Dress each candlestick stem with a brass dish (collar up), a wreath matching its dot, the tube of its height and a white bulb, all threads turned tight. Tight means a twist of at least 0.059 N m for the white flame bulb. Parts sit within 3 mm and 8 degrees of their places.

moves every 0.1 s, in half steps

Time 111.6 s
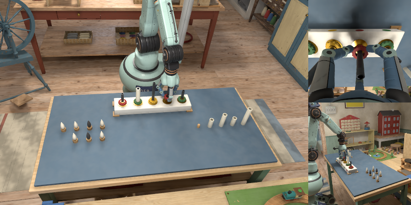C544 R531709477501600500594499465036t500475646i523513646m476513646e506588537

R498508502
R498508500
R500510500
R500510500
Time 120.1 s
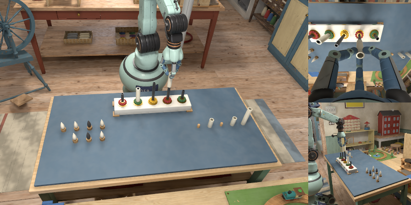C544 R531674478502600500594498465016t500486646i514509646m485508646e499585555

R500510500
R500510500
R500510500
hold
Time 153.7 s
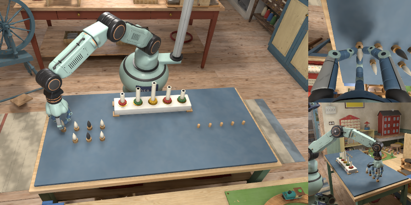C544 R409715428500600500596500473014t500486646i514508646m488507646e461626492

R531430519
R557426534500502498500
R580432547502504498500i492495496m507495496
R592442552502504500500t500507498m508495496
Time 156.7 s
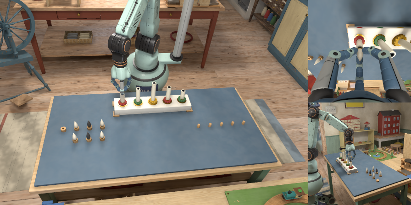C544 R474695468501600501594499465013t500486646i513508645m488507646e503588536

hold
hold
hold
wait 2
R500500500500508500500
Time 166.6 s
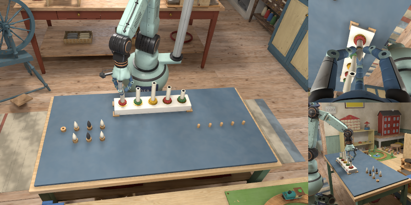C544 R474696468500600500497500600021t500481647i516510647m484509646e503588537

R500500500500388500500t500499500m499500500
R500500500500384502500
R500500500500384502500
R500500500500386500500
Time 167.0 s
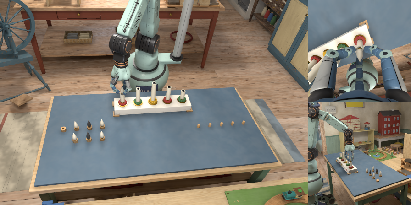C544 R474696468500600500422500563024t500480647i518510647m483509646e503588537

R500500500500384500500m500501500
R500500500500386500500
R500500500500386500500
R500500500500386500500
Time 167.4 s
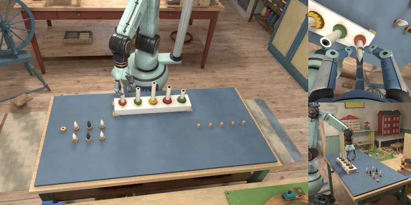C544 R474696468500600500400500491024t500480647i518510647m483510646e503588536

R500500500500386500500
R500500500500384500500
R500500500500386502500
R500500500500386502500
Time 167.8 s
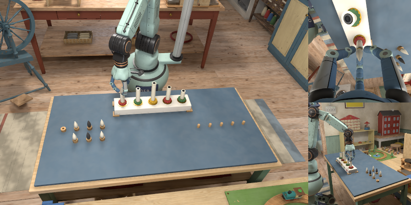C544 R474696468500600500443500418024t500480647i518510647m483510646e503588536

R500500500500384500500
R500500500500386500500
R500500500500386500500
R500500500500386500500
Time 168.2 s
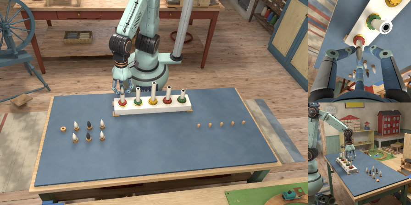C544 R474696468500600500527500404024t500480647i518510647m483510646e503588536

R500500500500384500500
R500500500500384502500
R500500500500386502500
R500500500500384500500
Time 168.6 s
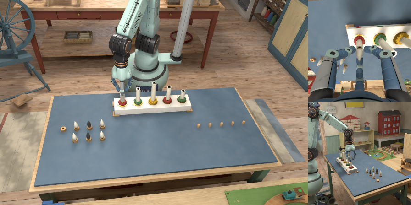C544 R474696468500600500595500470024t500480647i518510647m483510646e503588536

R500500500500384500500
R500500500500384500500
R500500500500386500500
R500500500498390500500t500505500i495497499m504497500
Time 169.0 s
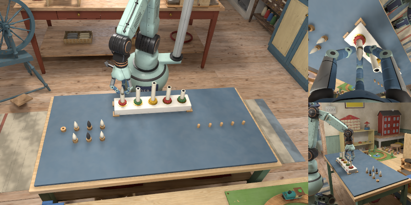C544 R474696468500600500584499554024t500480647i518510647m483510646e503588536

R500500500498424500500
R500500500500462502500t500505500i495497500
R500500500500486500500t500503500i498499500m504498500
R500500500500496500500t500501500m501500500
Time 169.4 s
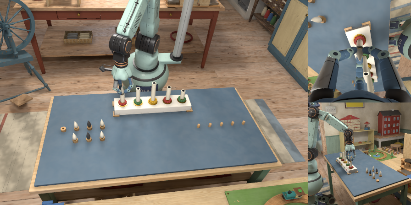C544 R474696468500600500558500581016t500484647i514509647m486508647e503588536

Rt500505498i494496497m505497498
Rt500508496i490493495m509495495
R500500500500508500500i491494495
R500500500500546500500
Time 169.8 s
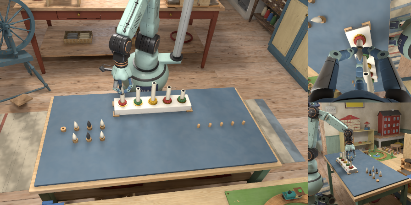C544 R474696468500600500560500580013t500486647i513508647m488507646e503588537

R500500500500588500500
R500500500500606498500i491494495
R500500500500608498500t500508496i490494494m509494495
R500500500500610500500t500509495i488493493m510493494
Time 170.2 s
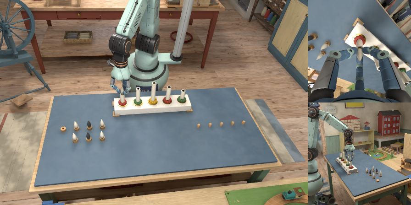C544 R474696468500600500598500519013t500486647i513508647m488507646e503588536

R500500500500612500500t500510495m511493493
R502500500500612500500
R500500500500610498500m511494494
R500498500500610498500
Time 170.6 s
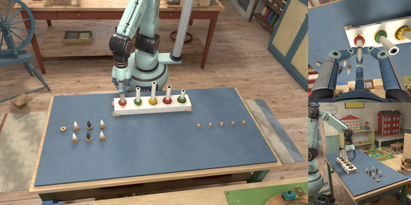C544 R474696468500600500580500440013t500486646i513507646m488507646e503588537

R502498500500612498500
R502500500500610500500
R502500500500610500500
R502498500500610498500
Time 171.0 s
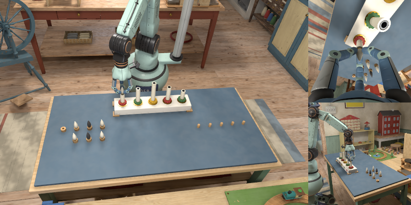C544 R474696468500600500518500402013t500486646i513508646m488507646e503588537

R502498500500610498500
R502500500500610498500
R502500500500612500500
R502498500500612500500
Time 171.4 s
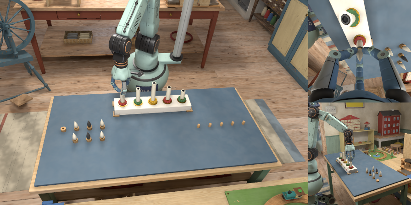C544 R474697468500600500430500428013t500486646i512508646m488507646e503588536

R500498498500610498500
R500500498500612498500
R502498500500612500500
R500498500500610500500
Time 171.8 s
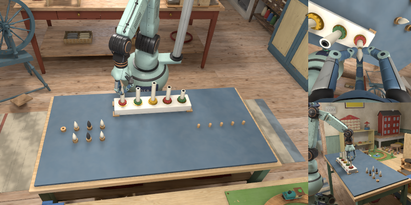C544 R474696468500600500400500504013t500486646i513508646m488508646e503588536

R500500498500610500500
R500498498500608500500
R500498500500608500500t500509496m511492494
R500500500500612500500
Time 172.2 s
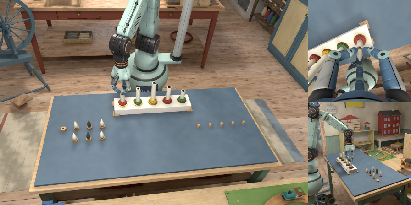C544 R474697468500600500428500570013t500486646i513508646m488508646e503588536

R500500500500612500500
R500498500500612500500
R500498500500602500500t500507496i491494495m508494495
R500500500500562500500t500503499i497498499m503498499
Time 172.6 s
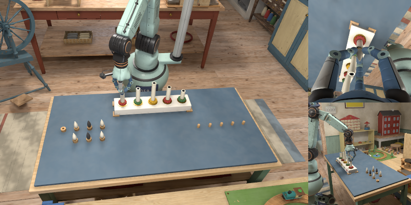C544 R474697468500600500512500599013t500486647i513508646m488507646e503588536

R500498500500518500500t500499500i501501500m499501500
R500498500500492500500t500497500i503502500m497502500
R500500500500474500500t500496500i503502500m496502500
R500500500500438500500
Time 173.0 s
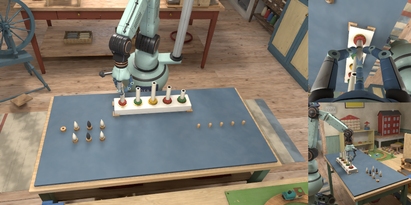C544 R474696468500600500512500599019t500482647i515509647m485509646e503588536

R500500500500404500500t500498500
R500500500500388500500
R500500500500386500500i501500500
R500500500500386500500
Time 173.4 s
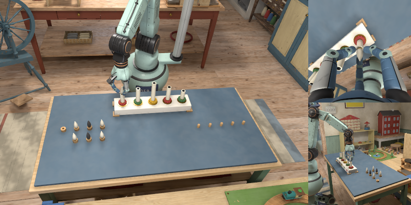C544 R474696468500600500447500585023t500481647i517510647m483510647e503588536

R500500500498384500500
R500500500498384500500
R500500500500386502500
R500500500500386502500
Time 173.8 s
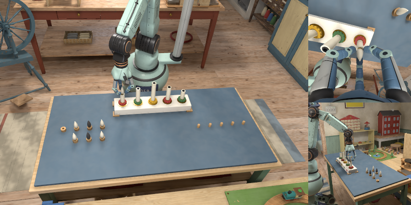C544 R474696468500600500400500502023t500481647i517510647m483510647e503588536

R500500500500384500500
R500500500500386500500
R500500500500386500500
R500500500500386500500
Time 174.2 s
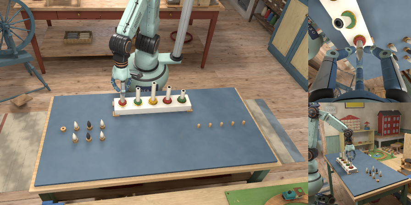C544 R474696468500600500434500425023t500481647i517510647m483510647e503588536

R500500500500386500500
R500500500500384502500
R500500500500390502500t500505500i495497500m504498500
R500500500500424500500
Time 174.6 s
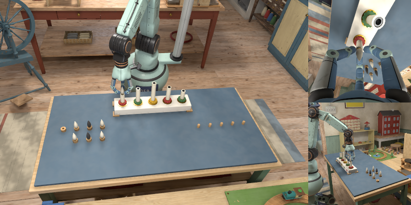C544 R474696468500600500514500401022t500481647i517510647m484509647e503588537

R500500500500460500500t500505500i495497500m505497500
R500500500500484500500t500501500i495497500m505497500
Rt500502499i498499499m502499499
Rt500506497i494496496m507497496
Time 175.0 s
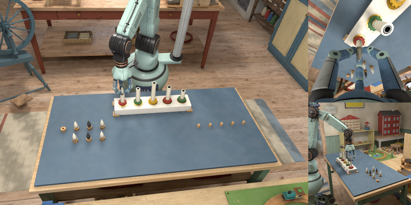C544 R474696468500600500532500405015t500484647i513507647m486508648e503588537

Rt500510495i489494493m511494493
R500500500500508500500t500511495i487492492m514493492
R500500500500546500500i488493493m513493493
R500500500500588500500t500507497i492495496m509495496
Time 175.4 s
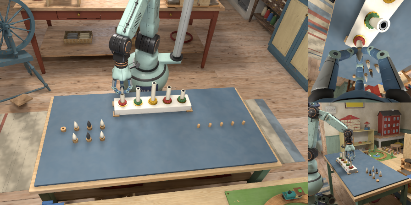C544 R474697468500600500508500400013t500486646i512506646m487508646e503588536

R500500500500608500500t500507497i491495495m509494495
R500500500500610500500t500508496i489495494m510493494
R500500500500610498500t500509495i488494493m511492493
R500500500500610498500t500510495i487494493m512492493
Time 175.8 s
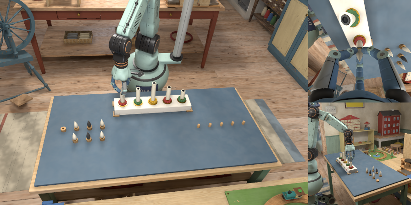C544 R474697468500600500431500428013t500486646i512507646m487508646e503588536

R500500500500610500500
R500500500500606500500
R500500500500580500500t500509496
R500500500500552500500
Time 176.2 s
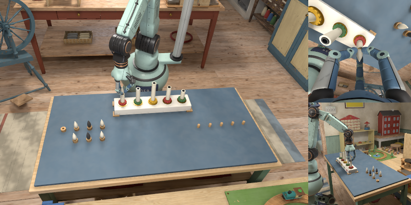C544 R474697468500600500401500488013t500486646i512507646m487508646e503588536

R500500500500538500500t500508496i489495494m510492494
R500500500500534500500t500506497i491496495m508493495
R500500500500536500500
R500500500500536500500
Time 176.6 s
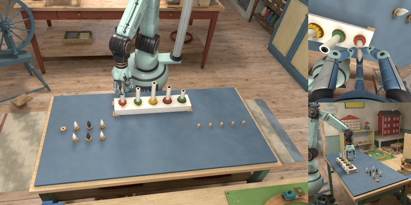C544 R474697468500600500401500516013t500485646i512507646m487508646e503588536

R500500500500536500500i491496496
R502500500500536500500
R502498500500536500500
R500500500500536498500
